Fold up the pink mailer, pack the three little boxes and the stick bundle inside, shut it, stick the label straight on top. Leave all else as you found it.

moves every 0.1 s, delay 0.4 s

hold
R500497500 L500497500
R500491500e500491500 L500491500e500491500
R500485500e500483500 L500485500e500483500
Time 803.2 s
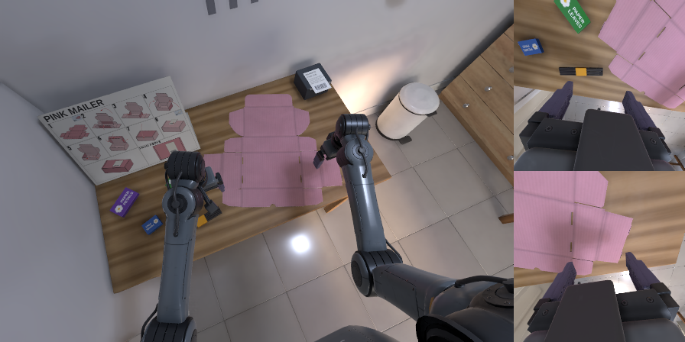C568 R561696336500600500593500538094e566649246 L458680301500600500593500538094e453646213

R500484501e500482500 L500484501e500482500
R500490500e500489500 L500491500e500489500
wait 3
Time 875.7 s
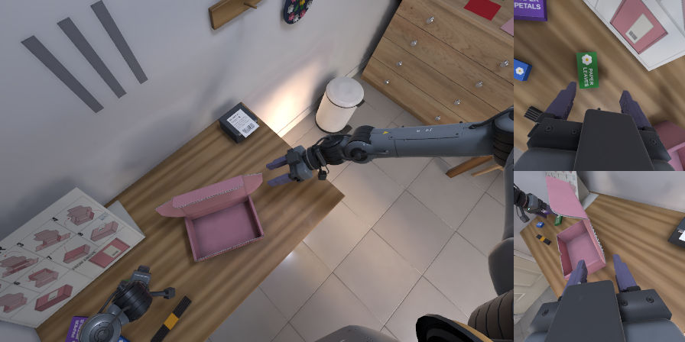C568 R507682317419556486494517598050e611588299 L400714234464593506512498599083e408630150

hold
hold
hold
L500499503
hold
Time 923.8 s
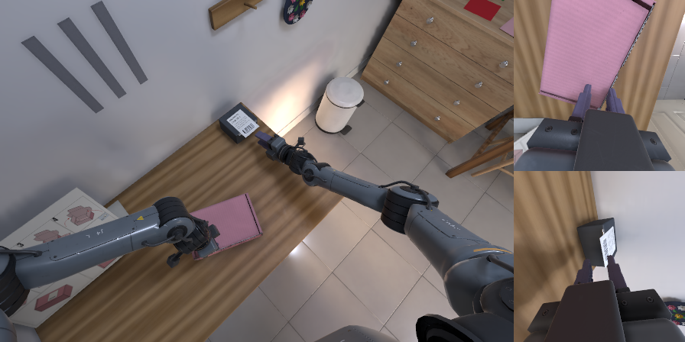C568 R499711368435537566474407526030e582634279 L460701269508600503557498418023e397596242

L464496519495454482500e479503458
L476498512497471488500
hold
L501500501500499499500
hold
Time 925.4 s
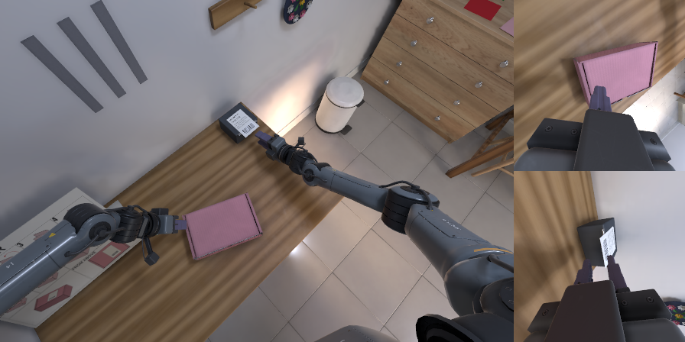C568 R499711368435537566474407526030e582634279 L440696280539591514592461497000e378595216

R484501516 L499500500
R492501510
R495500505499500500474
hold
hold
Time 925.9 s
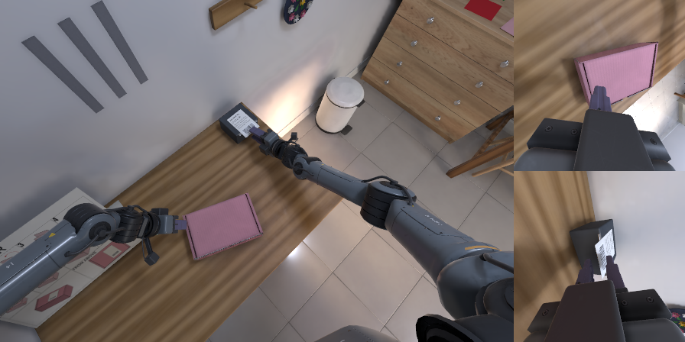C568 R492712376435537567474407526026e567634282 L440696280538591514592461497000e378595216

R501501500500500499500
hold
R502504499
R502500499
R502493499
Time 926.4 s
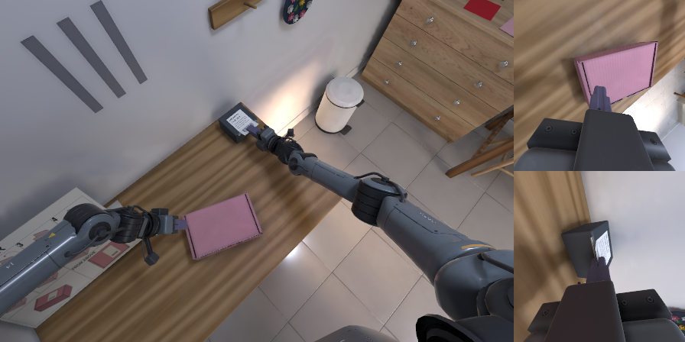C568 R490710377434536567475407526000e565633283 L440696280539591514592461497000e378595216

R503485498
R506479495
R508473492
R515466484e550488498
R522464473500500500500e557485493
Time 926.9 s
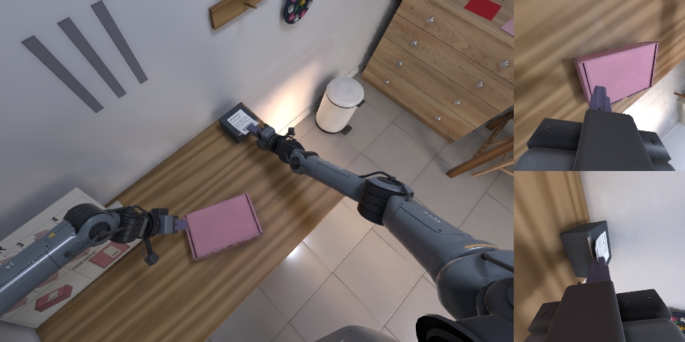C568 R490708377435537566474407527000e569633284 L440696280539591514592461497000e378595216

R517474463500502500500e546491486
R505488456500505501500e528501481
R492495450501508501500
R485496446501510501500
R479497443500513500500
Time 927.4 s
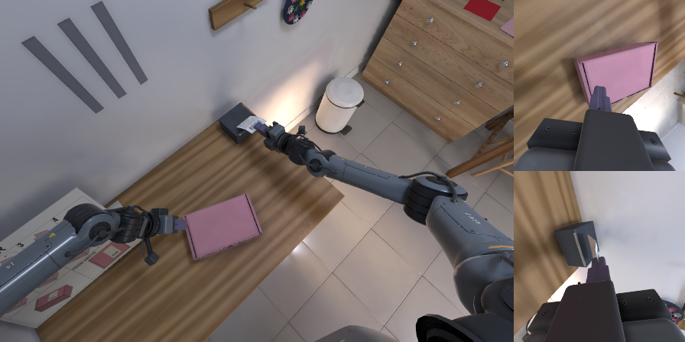C568 R498692368436538567473408527000e593628282 L440696280539591514592461497000e378595216

R475498441500514500500
R471499438500514501500
R470499437501514500500
R470499436501512500500
R471500436501510500500
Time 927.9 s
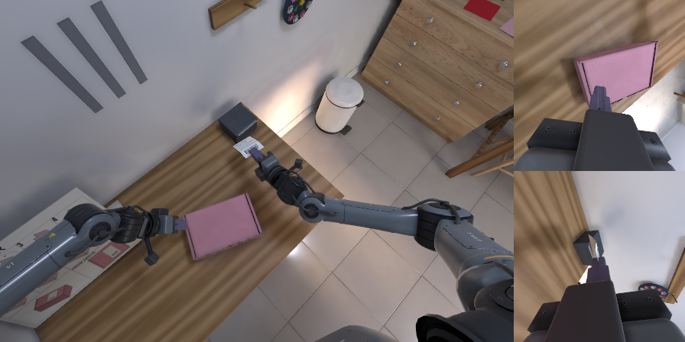C568 R492688339449538577479407532000e598634269 L440696280539591514592461497000e378595216

R475501438501506500500e458514450
R477503440500503500500e468508440
R480508441e474502435
R483511445e477497447
R490507467e486497472
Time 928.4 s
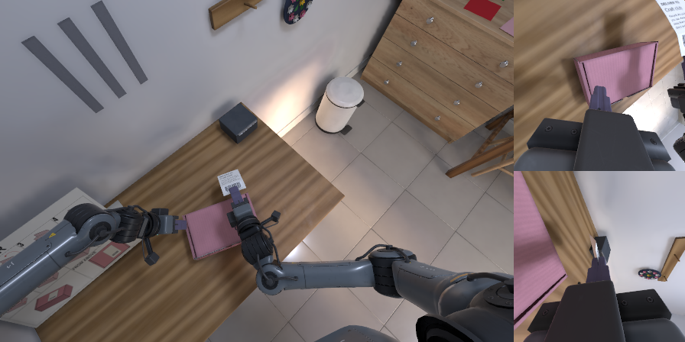C568 R477688304466537586487407535000e575649247 L440696280539591514592461497000e378595216

R497502490
hold
R500500501
hold
hold
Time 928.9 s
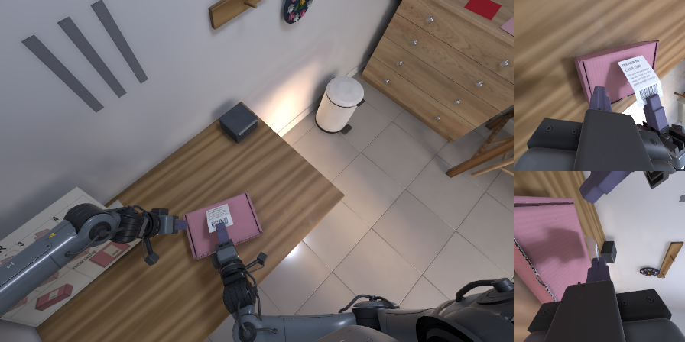C568 R469691279468537587487407535000e562650219 L440696280539591514592461497000e378595216

hold
R499500500
hold
hold
hold
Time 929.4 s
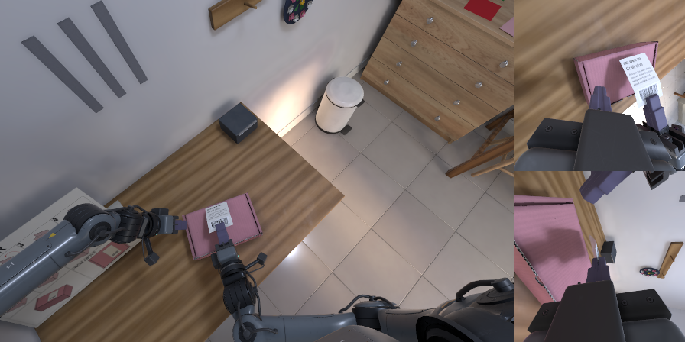C568 R469691279468537587487407535000e562650219 L440696280539591514592461497000e378595216

R502512496
R503524491500500499500
R503525489
R503520491500500500500 L503501501
R503517493 L516504510
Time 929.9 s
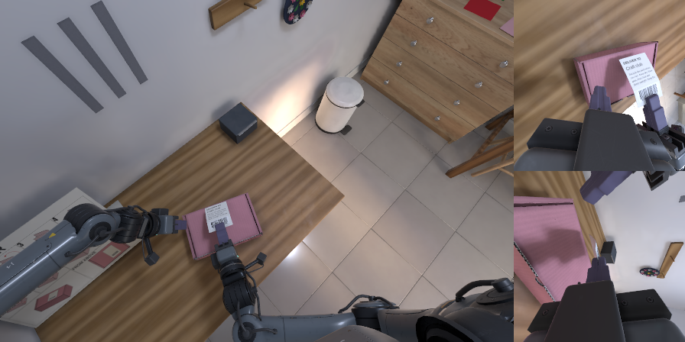C568 R468692279467537587487407535000e562650219 L440696280539591514592461497000e378595216

R503515495 L531507520
R503513497 L542512525
R502512498 L545517524
R501510498 L538524516e529518527
R500509498 L528528509
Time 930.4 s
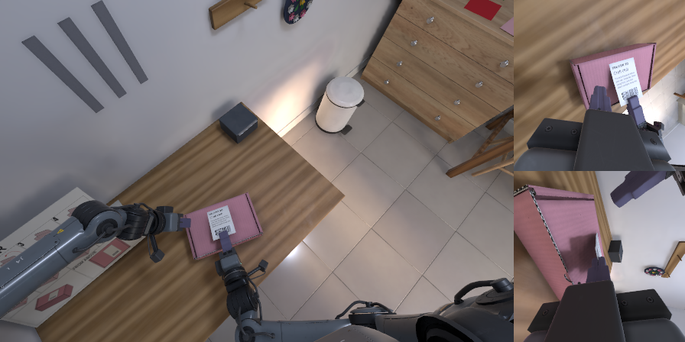C568 R470704274468537587487407535000e559649216 L447698284539591514592461497000e382598221

L514523504
R499501499500500500512 L504516501
R499498500 L498508500
R499496500
hold
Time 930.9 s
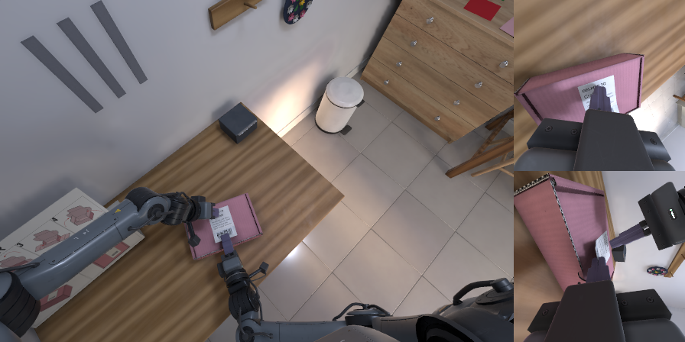C568 R471709273468538587487407535000e557649216 L464709292539591514592461497000e395607233

R501498497
R505495484
R514490470500500500540
R532483468499500500540e538496478 L500500498
R547478484500500500540e554492477 L502495494
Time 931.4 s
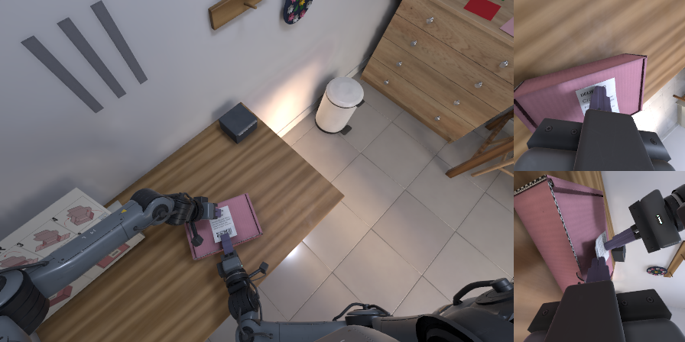C568 R471708273468537587487407535000e558649216 L464711292539591514592461497000e397609234

R554478502501500500540e559491490 L507495481
R553481515501500500540 L510498471
R553485523501500500528 L507505478
R556487525 L503509493
R558490529 L501507500500500500500
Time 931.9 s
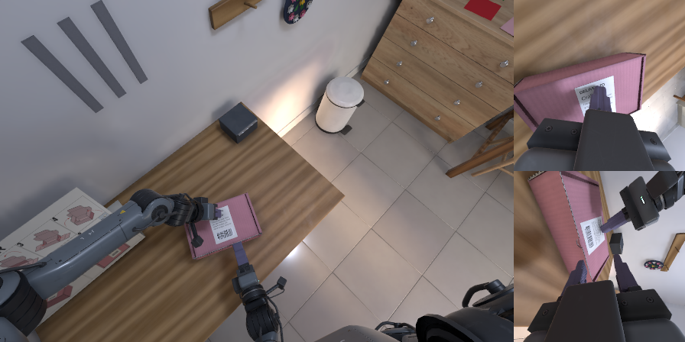C568 R486700263468538587487408536059e573647207 L465710291539591514592461497000e396608233

R555493528
R535496518 L501499500
R511499506 L502494497
L506494483e494498494
L509498471e492500488
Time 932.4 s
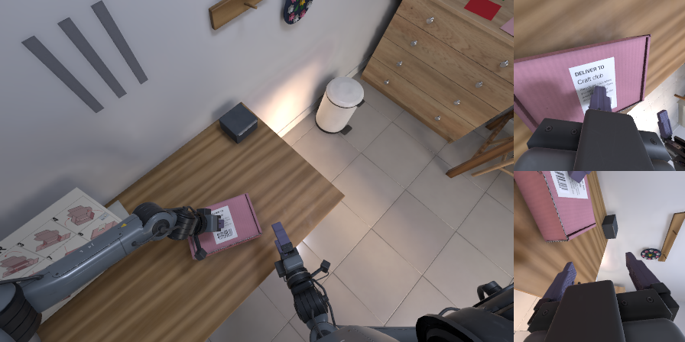C568 R519693277467537587487407535094e609638217 L467712283538591514592462498000e394610229

L509505478
L504510492
L500508500
L499500501500500500540
L498482500500500500540
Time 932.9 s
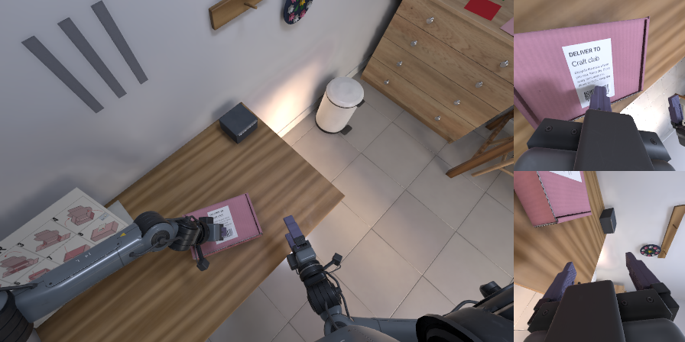C568 R522692279468537587487407535094e611636218 L470710275538591514592462498000e391610226

L496462499500500500540
L487459495500500500540e480477492
R500500500 L475467490500500500540e476475484
L461475482500500500540e472475470
L448479475500500500540e470473457
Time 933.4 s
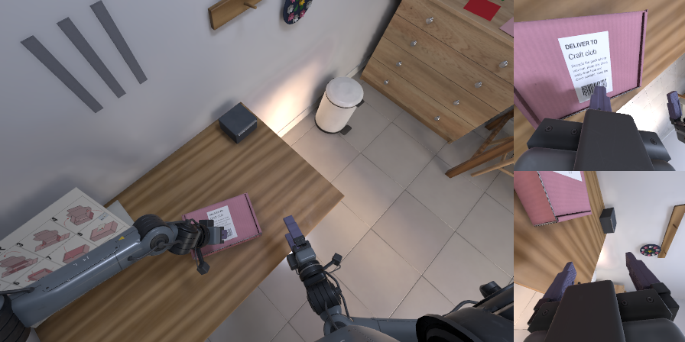C568 R522692279468537587487407535094e611636218 L470706274539591514592461498003e390610225

L433485469500500500540e470470444
L429491467e476471441
L455496478
L485499493
hold
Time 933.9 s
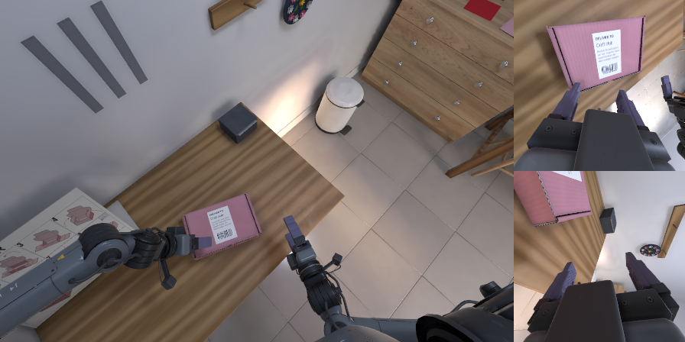C568 R522692279467537587487407535094e611636218 L450690265538591515592462498075e377596211

hold
hold
hold
hold
L499500501
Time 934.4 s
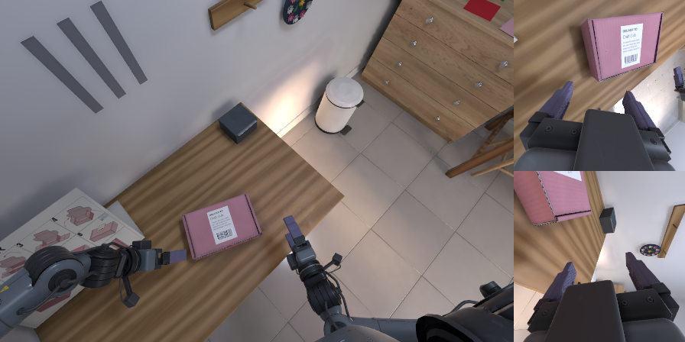C568 R522692279468537587487407535094e611636218 L434689258538591515592461498094e370588195

hold
hold
hold
hold
hold
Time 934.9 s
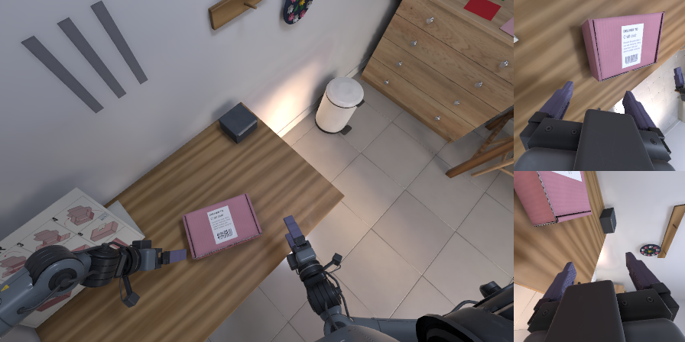C568 R522693279468537587487407535094e611636218 L434689258538591514592462498094e370588195

hold
hold
hold
hold
hold
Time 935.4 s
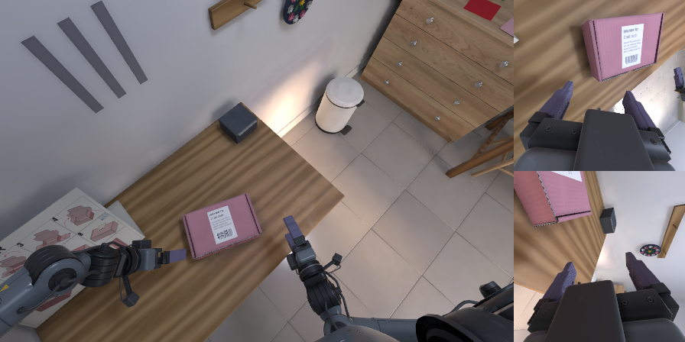C568 R522693279468537587487407535094e611636218 L434689258538591514592462498094e370588195

hold
hold
hold
hold
hold
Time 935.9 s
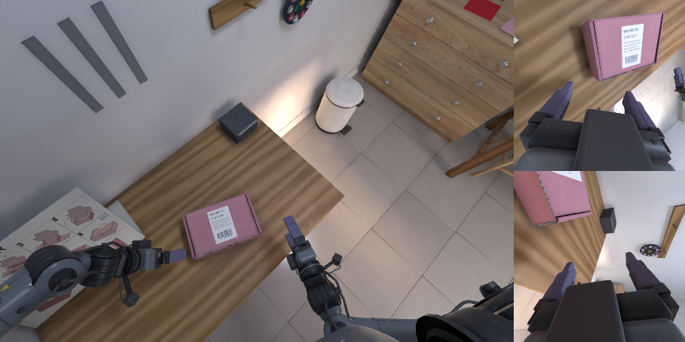C568 R522693279468537587487407535094e611636218 L434689258538591514592462498094e370588195

done
